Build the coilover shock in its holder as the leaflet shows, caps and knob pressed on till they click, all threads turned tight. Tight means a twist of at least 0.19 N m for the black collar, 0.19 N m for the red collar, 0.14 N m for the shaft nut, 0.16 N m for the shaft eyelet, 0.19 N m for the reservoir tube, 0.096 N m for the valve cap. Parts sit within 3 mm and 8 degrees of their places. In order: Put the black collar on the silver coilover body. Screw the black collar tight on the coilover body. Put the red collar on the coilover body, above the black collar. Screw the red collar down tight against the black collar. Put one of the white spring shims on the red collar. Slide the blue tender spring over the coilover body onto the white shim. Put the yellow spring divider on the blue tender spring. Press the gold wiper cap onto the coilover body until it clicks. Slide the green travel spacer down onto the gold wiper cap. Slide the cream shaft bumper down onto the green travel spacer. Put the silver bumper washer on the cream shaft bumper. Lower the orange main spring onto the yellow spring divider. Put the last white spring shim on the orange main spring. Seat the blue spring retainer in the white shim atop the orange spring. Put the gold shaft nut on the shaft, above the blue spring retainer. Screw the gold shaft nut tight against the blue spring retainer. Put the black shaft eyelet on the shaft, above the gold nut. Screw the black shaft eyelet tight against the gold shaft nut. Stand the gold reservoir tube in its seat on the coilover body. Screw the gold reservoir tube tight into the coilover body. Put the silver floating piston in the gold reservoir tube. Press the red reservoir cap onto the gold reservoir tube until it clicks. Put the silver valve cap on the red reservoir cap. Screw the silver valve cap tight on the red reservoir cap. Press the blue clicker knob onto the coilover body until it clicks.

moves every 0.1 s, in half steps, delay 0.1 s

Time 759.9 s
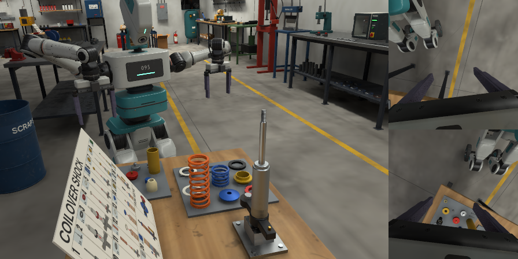C522 R394606552500600500584500554128e327531586 L527614658500600500584500554128e542561730

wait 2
R505502502501504497500
R512504505503512494500e492518493
R519504510506518487500e486532487
R527504510509526483500e480542486
R529502511510534481500e478550485
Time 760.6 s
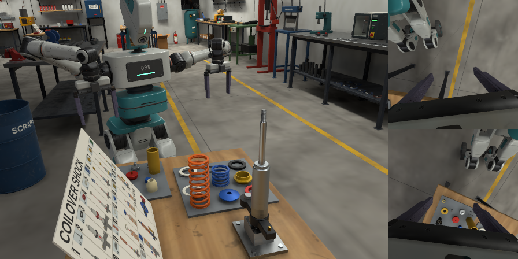C522 R397607554507600503589493545128e324537583 L527614658500600500584500554128e542561730

R529500511513542479500e471560489
R526496509518550476500e467568494
R521492504522558474500e461580499
R513488499525564472500e458580510
R502484495530570472500e456584520
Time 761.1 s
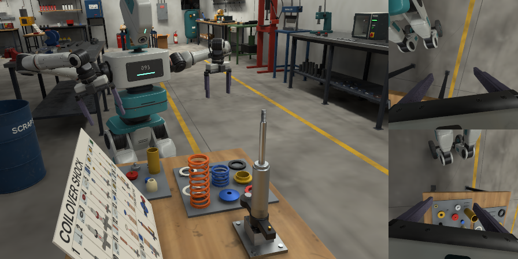C522 R404606556531594509595469497128e315556583 L527614658500600500584500554128e542561730

R489480488534576474500e455582530
R473482481535580476500
R459480477537580477500
R444480474538580478500e460564559 Le500502500
R432484474538578481500e462550567
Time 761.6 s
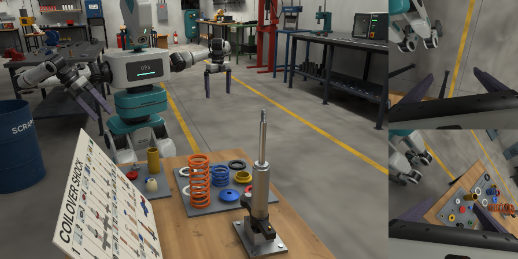C522 R396600550561579502548465420128e303577595 L527614658500600500584500553128e542562730

R425486478536576482500e467540572
R425484481532570484500e472534571
R425488485529564486500e477522568
R430490489525556488500e482512561
R439490493520546491500e488512548
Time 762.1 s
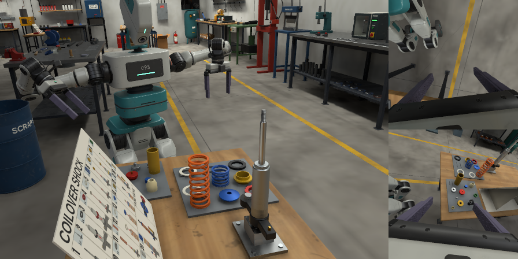C522 R377597546568572483489488401128e296585614 L527614658500600500584500554128e542562730

R450492496515536494500e493508536
R464494497510526494500e495504528
R478498498507514496500e497498515
R493500499502506499500
hold
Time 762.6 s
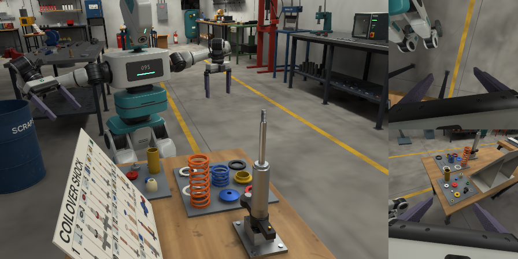C522 R367595545566570474463500407128e294586621 L527614658500600500584500554128e542561730

R500500500
hold
hold
L499500498
L499498494499496498500
L499494487498490497500
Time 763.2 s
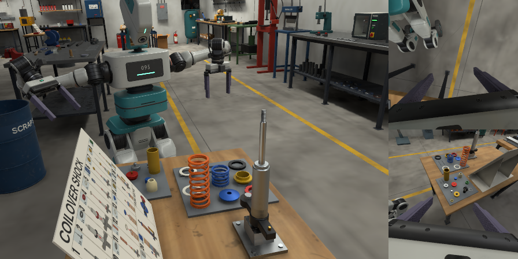C522 R367595545566570473463500407128e294587621 L527613657500600500584500554128e542561730

L499490478499484494500
L494490469498480492500e507476468
L486490460496478493500e509476463
L480488449493476495500e508476454
L471488441491474496500e510476444
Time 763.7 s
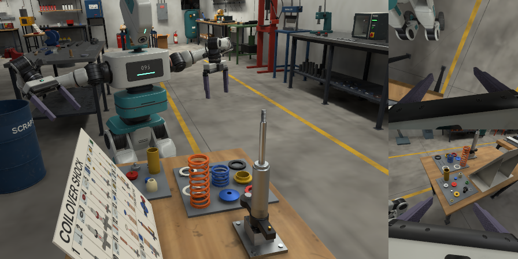C522 R367595545566571473463500407128e294587621 L524610646507600497570497572128e544554720

L458492434489472497500e508478433
L442494427487470501500e507480427
L426498422485470506500e505490416
L410500422485470513500e502500411
L391502426484470521500e499510409
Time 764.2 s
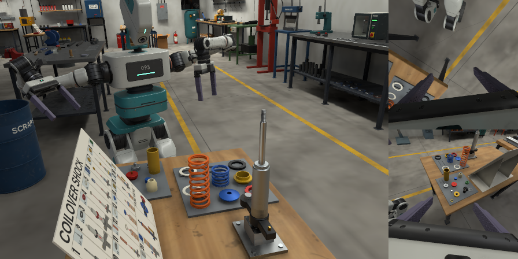C522 R367595545566571473463500407128e294587621 L504609626505599487546510588128e545550697

L374502431485470527500e494518404
L361500441488470532500e489526403
L351496451492472539500e486540407
L347488465498472545500e482550411
L349480478502472547500e477554419
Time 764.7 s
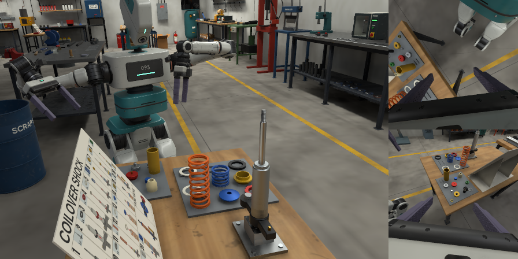C522 R367595545566571473463500407128e294587621 L468608613480596479517524595128e541558670

L355472488507474549500e476558429
L366464498510478550500e472558438
L380456504513480548500e468556444
L397454508515482542500e471554452
L414456510517484538500e471550461
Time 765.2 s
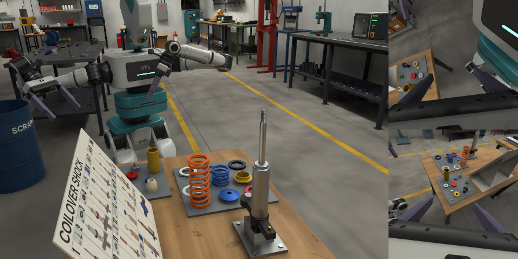C522 R367595545566570473463500407128e294587621 L433598612446582480487515598128e533572653

L432460511516488532500e477544472
L450466510512492525500e482534480
L465474508508494518500e489524488
L482486505504496511500
L494494501
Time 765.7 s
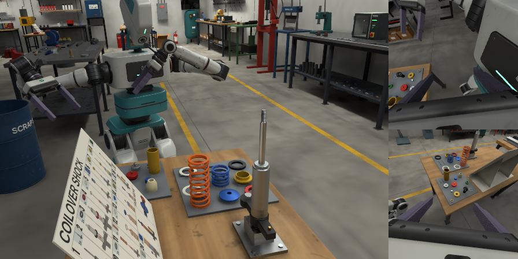C522 R367595545566570473463500407128e294587621 L421590614431571483477500597128e529580648

hold
hold
hold
B501500502
B503500506
B505500512
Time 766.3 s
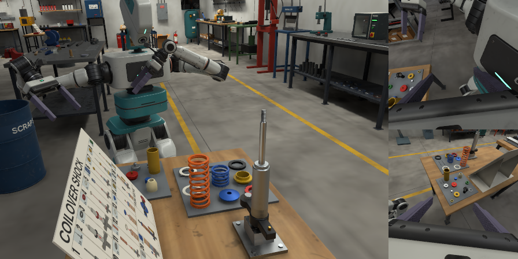C522 R369595544566570474464500407128e295587620 L422590614431571483476500597128e529580648

B508500520
B512500527
R502500499 B515501533
B517501539
R503500501 B519501545
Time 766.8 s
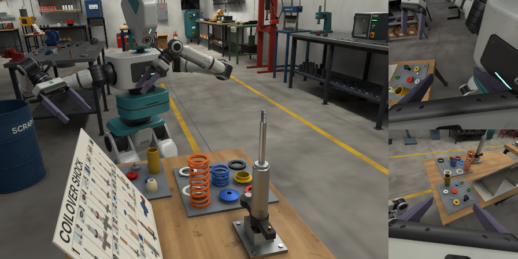C522 R387595535569570481474500403128e306587601 L433590610434571475466500594128e536580655

R502500499 B522501550
B525501555
B527501561
B528502566
L501500502 B530502569
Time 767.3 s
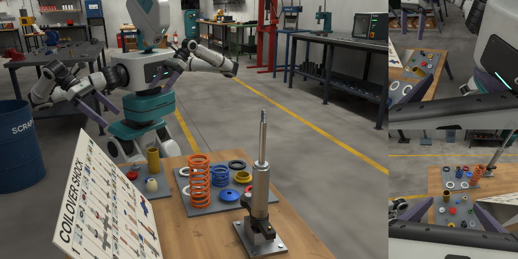C522 R428595521571570497496500400128e334587568 L456590605441571461446500584128e546580672

B532502572
R503500501 B533502576
B534503579
B535503580
B535503581
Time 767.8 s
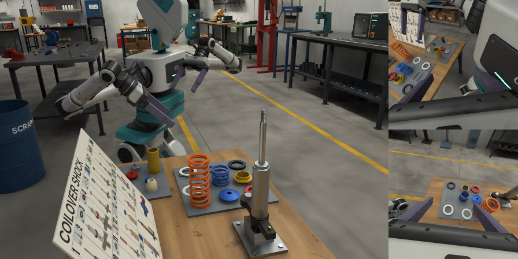C522 R492595519568571520528500404128e382587536 L491590607456571444422500562128e554580697

B536502583
R500500500500500500500 B536502584
R500500500 B536503583
B536503582
B535503581
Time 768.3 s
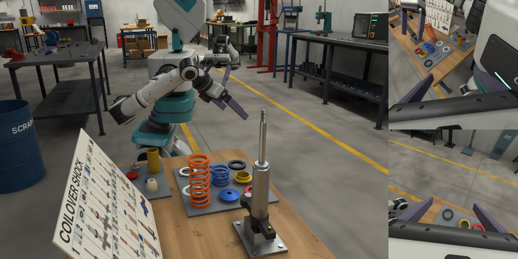C522 R551595537558571541557500418128e441587518 L522590620476571433406500534128e554580726

B534503579
B533502577
B532502574
B531502571
B529502566
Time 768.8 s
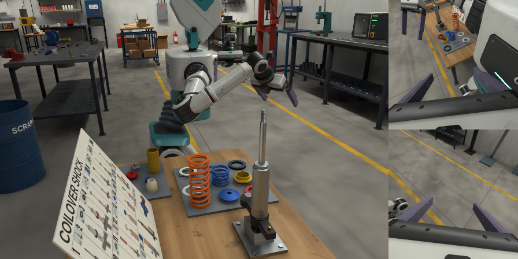C522 R597595568544571555578500438128e498587519 L546590640496571429400500506128e547580750

B527501562
B525501558
R499500498 B523501553
B521501547
B518501541
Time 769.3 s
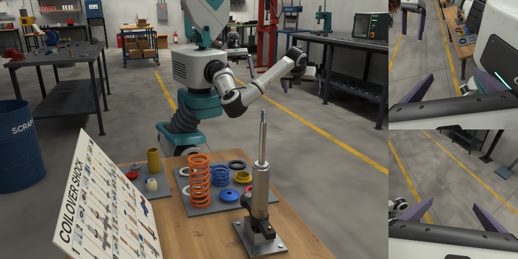C522 R622595595533571563589500454128e539587530 L558590656509571430401500487128e536580767

B515501535
R499498498 B512500528
B510500522
B507500516
R499500498 B504500509
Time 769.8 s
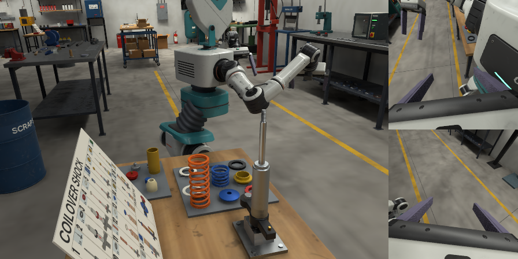C522 R633595611526571566593500463128e557587539 L563590666516571431403500477128e530580774

L499500498
hold
hold
hold
hold
B502500498
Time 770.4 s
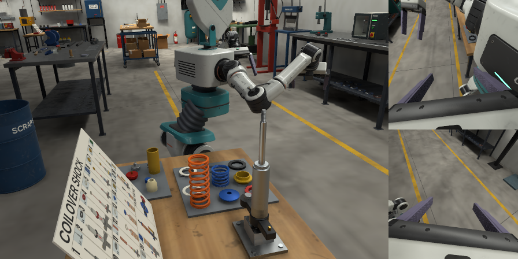C522 R633595612526570566593500463128e557587539 L563590666517571431403500477128e530580774

B505500493
B509500488
B513500483
B516500477
B520499471
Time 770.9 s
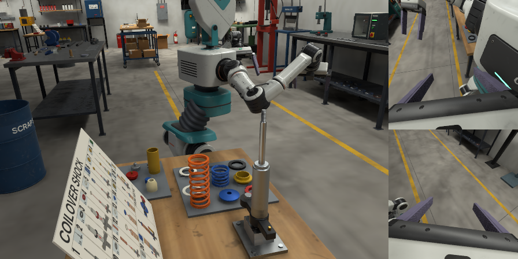C522 R635595608530570564591500458128e556587539 L568590665513571430402500482128e541580775

R499500498 B524499466
B528499462
B532499457
B535499452
B538498448
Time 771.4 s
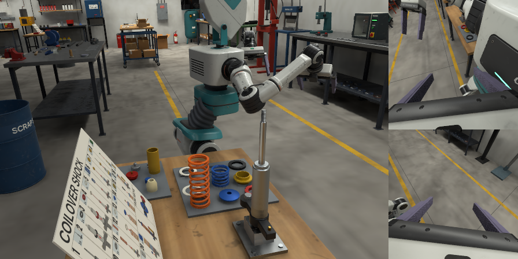C522 R640595593541570558582500443128e550587540 L585590662501571429400500500128e573580775

B541498444
R501502497 L501500497 B543497439
B546497435
R499500498 B549497432
B551497429
